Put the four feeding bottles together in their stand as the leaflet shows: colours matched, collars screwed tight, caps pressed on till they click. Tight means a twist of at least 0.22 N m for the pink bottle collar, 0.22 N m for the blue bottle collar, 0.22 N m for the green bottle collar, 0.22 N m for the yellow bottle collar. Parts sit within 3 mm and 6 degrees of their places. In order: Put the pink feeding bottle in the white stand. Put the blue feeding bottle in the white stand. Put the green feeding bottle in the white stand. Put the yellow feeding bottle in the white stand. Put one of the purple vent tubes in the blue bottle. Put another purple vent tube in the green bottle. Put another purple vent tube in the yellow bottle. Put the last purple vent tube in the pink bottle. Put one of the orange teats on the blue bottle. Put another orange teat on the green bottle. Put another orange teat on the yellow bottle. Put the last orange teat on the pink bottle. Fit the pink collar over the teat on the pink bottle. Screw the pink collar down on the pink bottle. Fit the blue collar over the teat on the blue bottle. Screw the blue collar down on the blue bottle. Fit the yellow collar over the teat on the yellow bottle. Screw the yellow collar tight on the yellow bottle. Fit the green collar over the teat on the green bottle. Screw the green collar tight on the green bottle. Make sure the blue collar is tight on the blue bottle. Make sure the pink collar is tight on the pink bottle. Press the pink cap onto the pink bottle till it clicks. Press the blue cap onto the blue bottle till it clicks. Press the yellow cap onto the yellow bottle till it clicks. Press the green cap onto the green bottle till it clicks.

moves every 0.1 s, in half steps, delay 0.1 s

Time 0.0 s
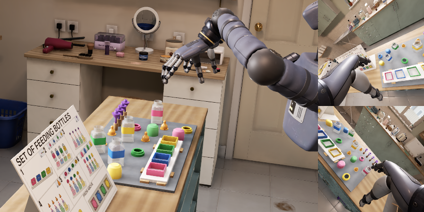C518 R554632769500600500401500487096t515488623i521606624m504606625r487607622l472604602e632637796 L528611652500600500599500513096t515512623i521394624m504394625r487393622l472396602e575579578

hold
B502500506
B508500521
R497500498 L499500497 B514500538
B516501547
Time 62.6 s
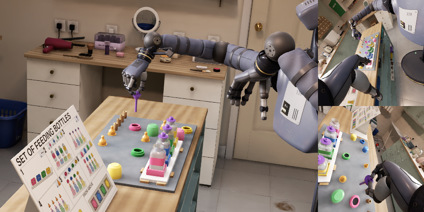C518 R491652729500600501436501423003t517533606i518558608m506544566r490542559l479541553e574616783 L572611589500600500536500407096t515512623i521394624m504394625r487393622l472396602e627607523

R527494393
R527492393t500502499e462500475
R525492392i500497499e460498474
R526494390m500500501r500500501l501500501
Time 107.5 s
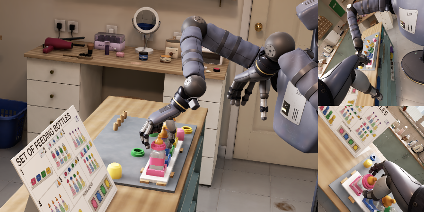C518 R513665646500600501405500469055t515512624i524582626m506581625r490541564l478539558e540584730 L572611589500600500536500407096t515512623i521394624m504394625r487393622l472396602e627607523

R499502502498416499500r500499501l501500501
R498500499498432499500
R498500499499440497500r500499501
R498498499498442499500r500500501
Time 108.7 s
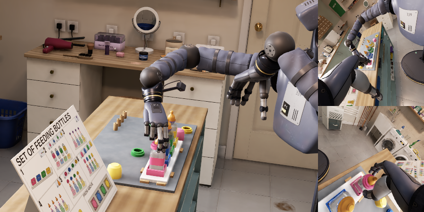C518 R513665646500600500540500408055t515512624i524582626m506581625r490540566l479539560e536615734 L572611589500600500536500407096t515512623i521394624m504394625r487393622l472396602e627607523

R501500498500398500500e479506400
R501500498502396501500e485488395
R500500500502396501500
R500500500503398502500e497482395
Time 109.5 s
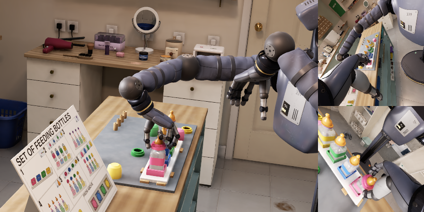C518 R513666646501600499592500538055t515512624i524582626m506581625r490540566l479539560e534609695 L572611589500600500536500407096t515512623i521394624m504394625r487393622l472396602e627607523

R499498502502448501500
R497500501502474501500t500505500i500495500m500495500
Rt499500500i500494500m500496501
R499500502501508503500i500494500m500501500
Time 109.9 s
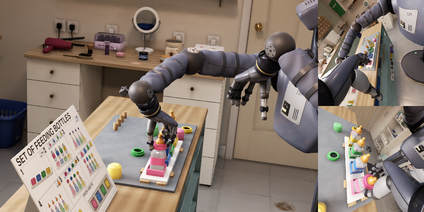C518 R513665646501600500574499567046t516516625i524577626m506577625r490540566l479539560e535606692 L572611589500600500536500407096t515512623i521394624m504394625r487393622l472396602e627607523

R500500500501522503500t500504499i500498499m500499499
R500502500500548500500t501514498i500497499m500495498r500500498l500500498e497502515
R500502500500578500500t502521496i499493498m500491498r500500497
R499502502499596502500t502521496i499490498m500491498r500500497l501500497
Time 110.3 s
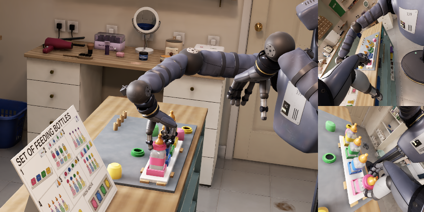C518 R513666646500600500589500545044t515517624i524575625m506576625r490540565l479539559e534607696 L572611589500600500536500407096t515512623i521394624m504394625r487393622l472396602e627607523

R499502502499600502500i499489498m500489498r500500497e491504580
R499502502498602499500r500500497l501501498
R500502500498602499500t503520496r500500497l500500498e499494597
R500502500499602502500r500500497l500500498
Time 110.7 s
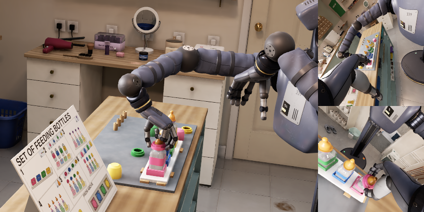C518 R513666646500600500596500471043t515517624i525575625m507575625r490540561l479540556e533607714 L572611589500600500536500407096t515512623i521394624m504394625r487393622l472396602e627607523

R499502502499602502500e513482604
R499502502497602501500r500501497l500501498
R499502502499602502500e525464583
R501502503499596502500
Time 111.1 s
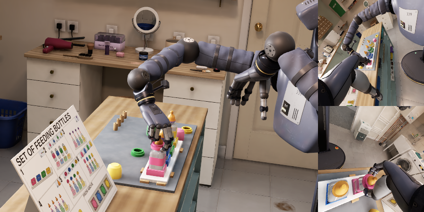C518 R512666646500600500548500412043t515517624i525575625m507575625r490541558l478540553e537601734 L572611589500600500536500407096t515512623i521394624m504394625r487393622l472396602e627607523

R501502503499588502500r500501499l500501498e526438541
R499502502499578502500
R501502503499560502500
R502502501500544500500r499501499e518428476
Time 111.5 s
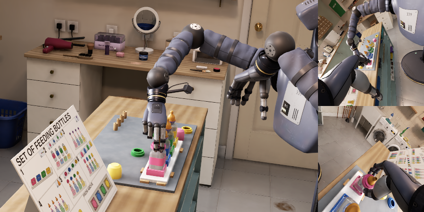C518 R512666646500600500487500401043t516517624i525575625m507575625r490542557l478541551e542588739 L572611589500600500536500407096t515512623i521394624m504394625r487393622l472396602e627607523

R500502500502538501500
R500502500502538501500
R499500502500538500500e526424438
R501500503501536498500e521450454
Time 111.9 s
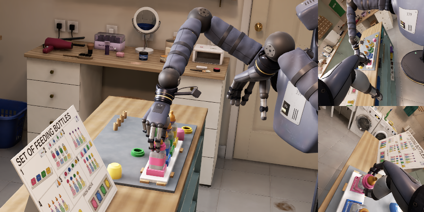C518 R512666646500600500458500409043t516517624i525575625m507575625r490542556l478542551e547570728 L572611589500600500536500407096t515512623i521394624m504394625r487393622l472396602e627607523

R501502503501534498500e510478478
R501502503500534500500e498502499
R500502500500536500500e488520514
R500502500500536500500e484530518
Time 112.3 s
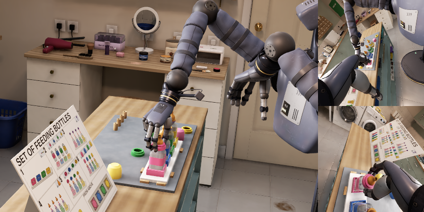C518 R513666646500600500436500423043t516517624i525575625m507575625r490542556l478542551e547570727 L572611589500600500536500407096t515512623i521394624m504394625r487393622l472396602e627607523

R500500500500536500500e483534515
R500502500501554498500t503521496i498490498r500501500e476548511
R499502502501582498500e468562491
R499500502500598500500
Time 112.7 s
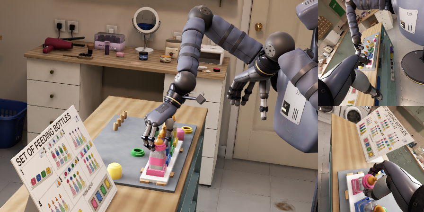C518 R512666646501600500412500452043t516517624i524575625m507575625r490543556l478542551e542580728 L572611589500600500536500407096t515512623i521394624m504394625r487393622l472396602e627607523

R500500500500602500500
R501500498502602501500
R501500498502602501500e494506407
R501502498501602498500e501504407
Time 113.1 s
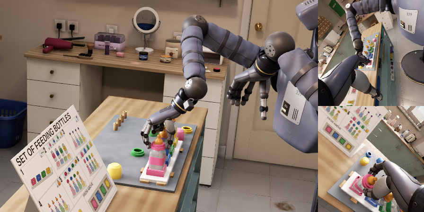C518 R512666646500600499403500526043t517517624i524575625m506575625r490543556l478542551e539582710 L572611589500600500536500407096t515512623i521394624m504394625r487393622l472396602e627607523

R502500501501602498500e505506412
R502500501502602501500
R501500498500600500500
R501500498500582500500e500528457
